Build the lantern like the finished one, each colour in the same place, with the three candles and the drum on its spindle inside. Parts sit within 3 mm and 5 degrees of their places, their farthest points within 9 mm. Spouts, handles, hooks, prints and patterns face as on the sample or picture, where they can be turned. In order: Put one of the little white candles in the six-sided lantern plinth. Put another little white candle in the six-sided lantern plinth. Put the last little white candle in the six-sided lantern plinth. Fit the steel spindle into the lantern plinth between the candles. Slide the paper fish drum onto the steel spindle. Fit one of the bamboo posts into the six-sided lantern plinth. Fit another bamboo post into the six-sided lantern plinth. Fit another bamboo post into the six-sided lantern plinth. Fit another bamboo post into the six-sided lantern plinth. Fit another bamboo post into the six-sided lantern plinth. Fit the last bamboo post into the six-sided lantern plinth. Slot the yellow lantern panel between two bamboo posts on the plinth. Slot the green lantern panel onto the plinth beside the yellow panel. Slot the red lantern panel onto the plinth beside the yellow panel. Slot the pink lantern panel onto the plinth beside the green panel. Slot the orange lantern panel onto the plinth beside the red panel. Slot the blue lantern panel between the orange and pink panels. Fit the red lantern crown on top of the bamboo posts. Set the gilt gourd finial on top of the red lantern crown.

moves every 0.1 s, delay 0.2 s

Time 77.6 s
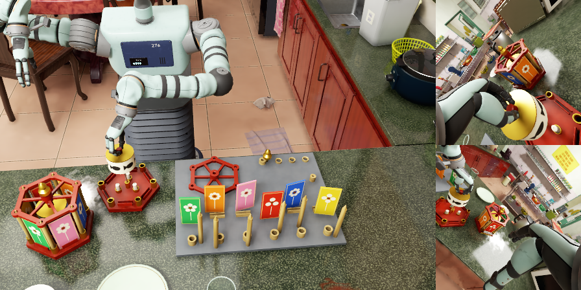C543 R357669510500600500507500400081t513490603i518589604m503590605e306656580 L427709469501600501547499588010t513471604i518448603m503447602e505680518

L502504500
L501503501
L501505501
L501508501
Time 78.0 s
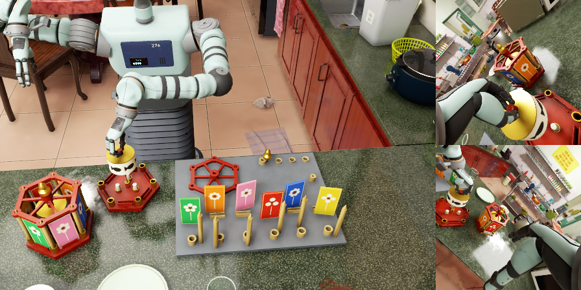C543 R357669510500600500507500400081t513490603i518589604m503590605e306656580 L427711468502600503547497588010t513471604i518448603m503447602e504681518

L501511501
L501512502
L501512502
L501512501
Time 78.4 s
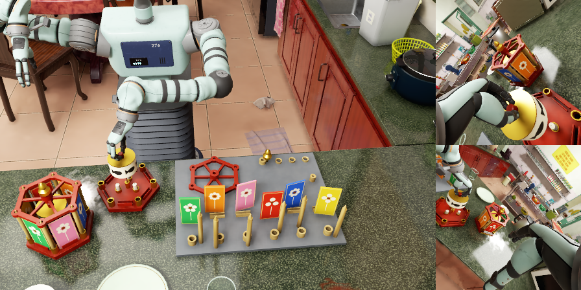C543 R358669510500600500507500400081t513490603i518589604m503590605e306656580 L427716468502600503547497588010t513471604i518448603m503447602e505684518

L501512501
L501512501
L500508501
L501502501
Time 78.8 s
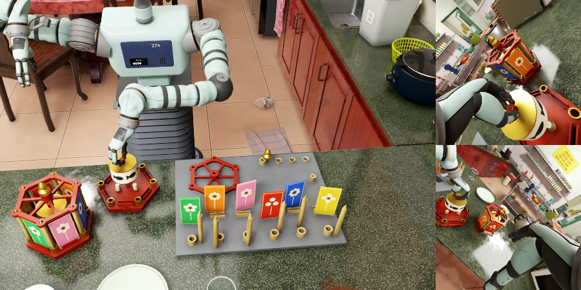C543 R357669510500600500507500400081t513490603i518589604m503590605e306656580 L427722468502600503547497588010t513471604i518448603m503447602e505688518

hold
hold
hold
hold
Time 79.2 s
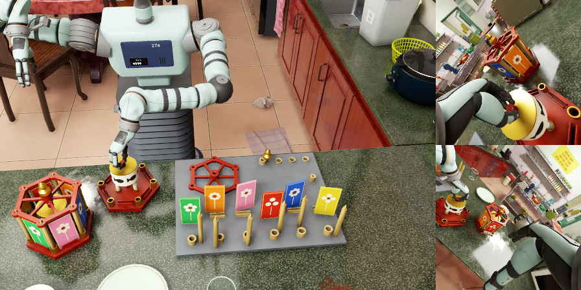C543 R357669510500600500507500400081t513490603i518589604m503590605e306656580 L427723468502600503547497588010t513471604i518448603m503447602e505688518

L502499502
hold
L502499501
hold
hold
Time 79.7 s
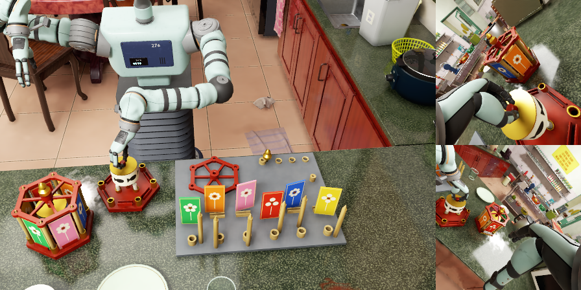C543 R357669510500600500507500400081t513490603i518589604m503590605e306656580 L427723468502600503547497588010t513471604i518448603m503447602e505688518

Lt500493498i500503499m500503499
Lt500498500i500501500m500501500
Lt500501500i500499500m500499500
Lt500501500
Lt500502500i500498500m500498500
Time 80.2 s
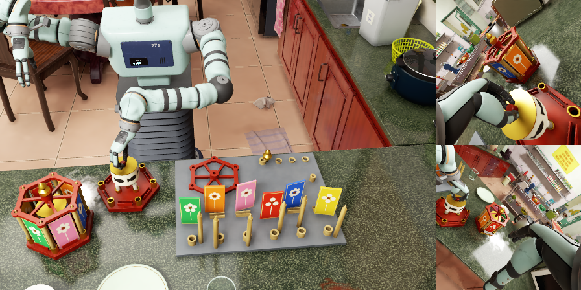C543 R357669510500600500507500400081t513490603i518589604m503590605e306656579 L427723468502600503547497588011t513471604i518448603m503447603e505688519

Lt500502500i500497500m500497500
Lt500508500i500493501m500493501
Lt500512500i500489501m500490502
Lt500511500i500492501
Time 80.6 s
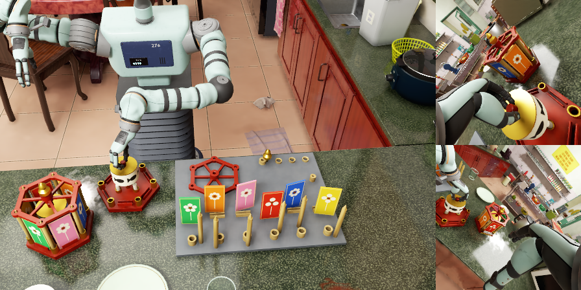C543 R358669510500600500507500400081t513490603i518589604m503590605e306656579 L427724468502600503547497588019t513475604i518444604m503443603e505688519

Li499496501m501496501
Lm501499501
hold
L501497501
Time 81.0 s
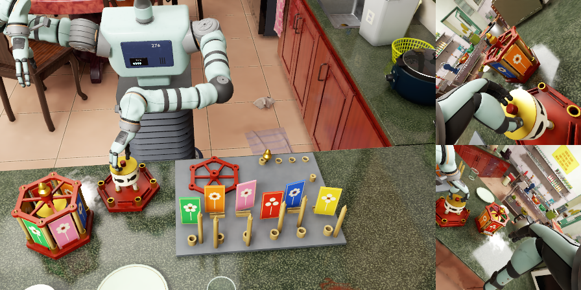C543 R358669510500600500507500400081t513490603i518589604m503590605e306656580 L427723468502600503547497588037t513485604i518436605m503436604e505688519

L501491501i500499500
L501484501
L501473502
L500464502t500501500
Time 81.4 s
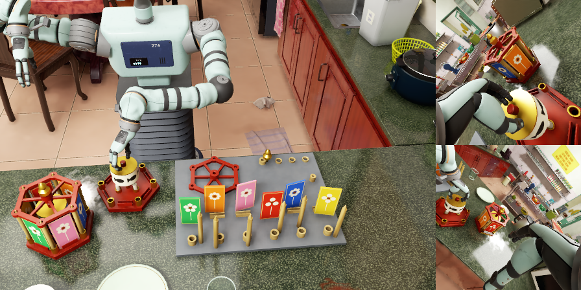C543 R358669510500600500507500400081t513490603i518589604m503590605e306656580 L427721468502600503547497588037t513485604i518436605m504436605e505687518

L500460501m500499500
L501461501
L501467501
L501477501
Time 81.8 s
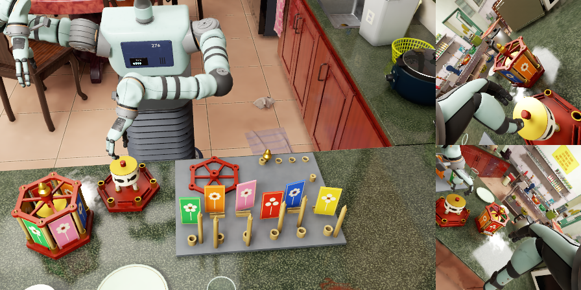C543 R357669510500600500507500400081t513490603i518589604m503590605e306656580 L427706468502600503547497588038t513486604i518435605m504435605e504677518

L501487501
hold
hold
hold
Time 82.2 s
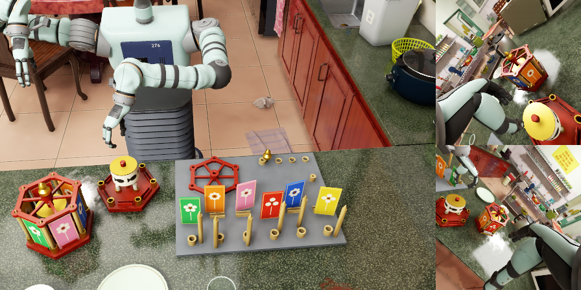C543 R357669510500600500507500400081t513490603i518589604m503590605e306656579 L427698468502600503547497588039t513486604i518435605m504435605e503673518

B501500500
B508500500
B521499500
B534498500
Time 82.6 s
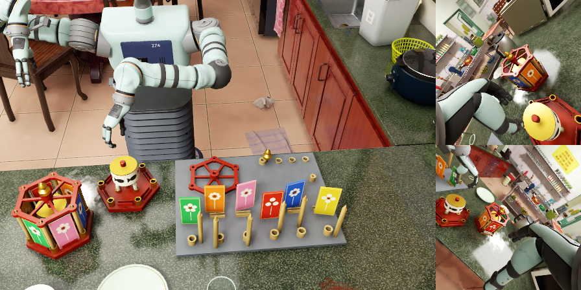C543 R358669510500600500507500400081t513490603i518589604m503590605e307656578 L427698468502600503547497588039t513486604i518435605m504435605e503673516

B544498500
B549498500
B549498501
B543499501
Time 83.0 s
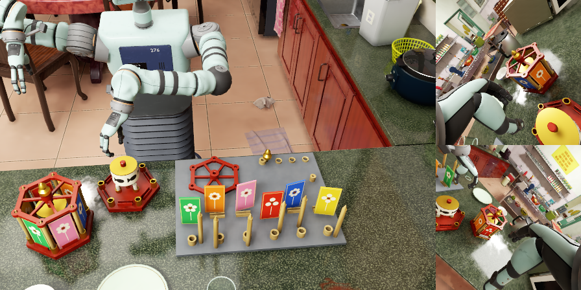C543 R358669493500600500507500400081t513490603i518589604m503590605e307656560 L428698452502600503547497588039t513486604i518435605m504435605e503673498

B532499500
B518499500
hold
hold
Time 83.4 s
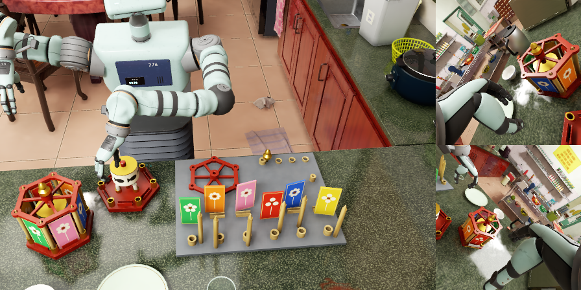C543 R359669475500600501507501400081t513490603i518589604m503590605e307657546 L429699433502600503547496588039t513486604i518435605m504435605e505673484

hold
hold
hold
hold
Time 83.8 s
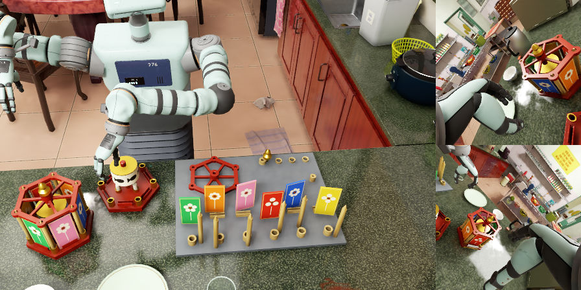C543 R359668477500600500508500400081t513490603i518589604m503590605e308656545 L428697435502600502547497588039t513486604i518435605m504435605e504673484

hold
hold
hold
hold
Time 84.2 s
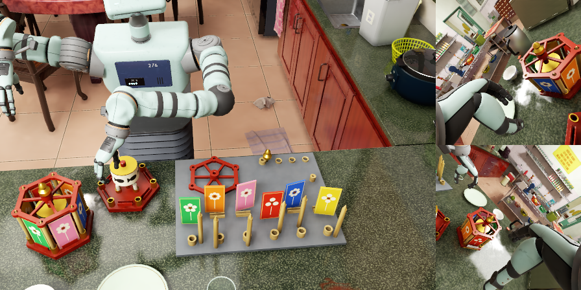C543 R359669476500600500508500400081t513490603i518589604m503590605e308656545 L428698434502600503547497588039t513486604i518435605m504435605e504673484

L511497498t500499500i500501500
L522495494t500494500i500503500m500502500
L534498491500501500500t500499500i500501500m500501500
L543501489499502501500t500495500i500503500m500502500
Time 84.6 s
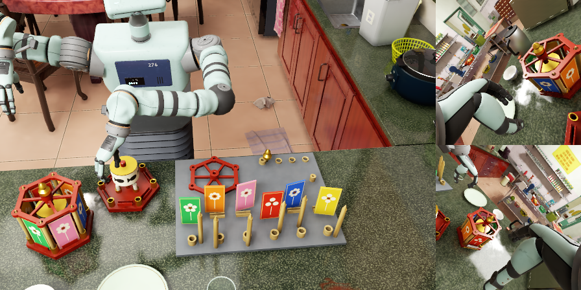C543 R359669476500600500508500400081t513490603i518589604m503590605e308656545 L432698433502600503547497588038t513486604i518435605m504435605e508673484

L548504487499502501500t500501500i501500500
L549506487500502500500i501500500
L549506487500502500500i500499500
L549507486499502500500
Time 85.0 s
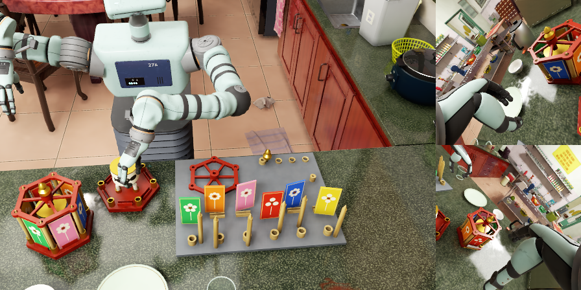C543 R359669476500600500508500400081t513490603i518589604m503590605e308656545 L453700427501600502550498587034t513483604i518437605m504437605e522678488

L549508486499502500500
L549509487
L548512487499501500500
L544514488
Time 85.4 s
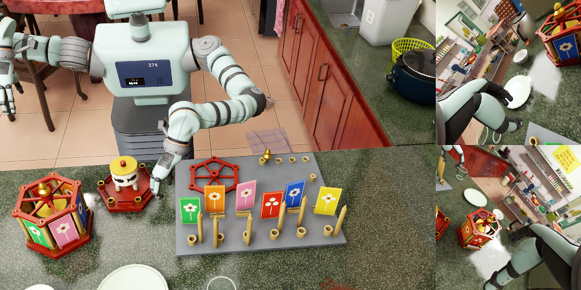C543 R359669476500600500508500400081t513490603i518589604m503590605e308656545 L472703420500600501552499585035t512484604i518437605m504437605e532682492

L534516491499501500500
L522517495
L510510498
L503502500500500500500
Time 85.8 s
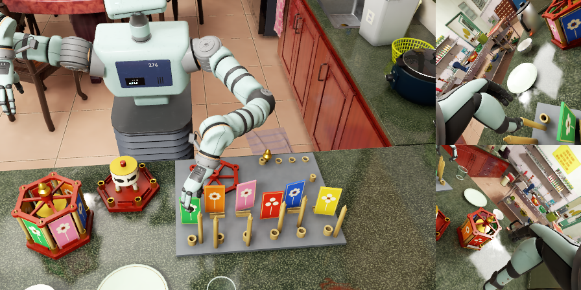C543 R359669476500600500508500400081t513490603i518589604m503590605e308656545 L489710415500600500554500584035t512484604i518437605m504437605e537687496

hold
hold
hold
hold
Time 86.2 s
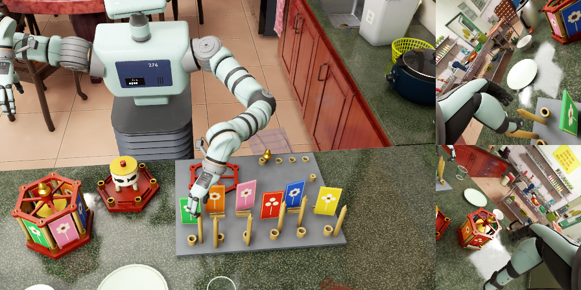C543 R359669476500600500508500400081t513490603i518589604m503590605e308656545 L490712415500600500554500584035t512484604i518437605m504437605e537688496

hold
L499498502
hold
L500498501
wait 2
L501510501t500496500i500504500m500504500
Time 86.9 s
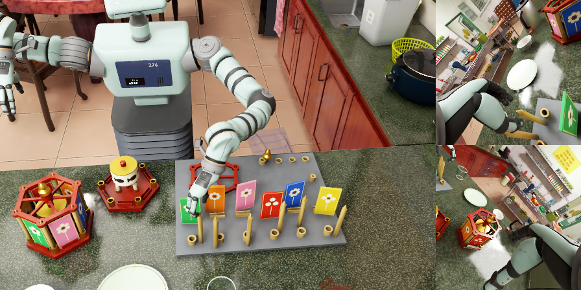C543 R359669476500600500508500400081t513490603i518589604m503590605e308656545 L490712415500600500554500584035t512484604i518437605m504437605e537687496

L501520501i500502500m500501500
L501521501t500499500m500502500
L501517501t500499500i500501500
L501509501t500496499i500503499m500502499
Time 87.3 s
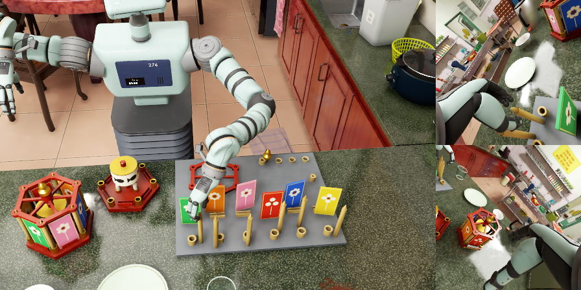C543 R359669476500600500508500400081t513490603i518589604m503590605e308656545 L490720415500600500554500584030t513481604i518439605m504439605e538691497

Lt501500500i500501500m499500500
Lt500496500i500502500m500502500
Lt501493499i500504500m500503500
Lt500495501i500503501m500503501
Lt500495500i501506499m500505498
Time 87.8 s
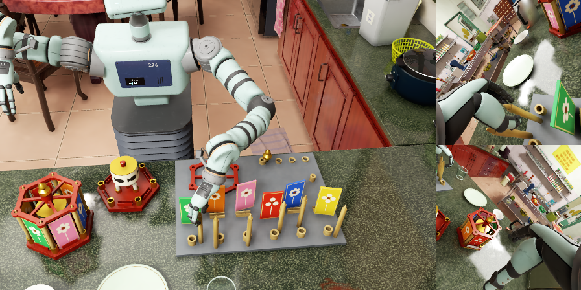C543 R359669476500600500508500400081t513490603i518589604m503590605e308656545 L490722415500600500554500584025t513479604i518441605m503441605e538693497

Lt500493499i501506498m500506498
Lt501491498i500506498m500506498
Lt501492498i500506498m500506497
Lt501492498i500506498m500505497
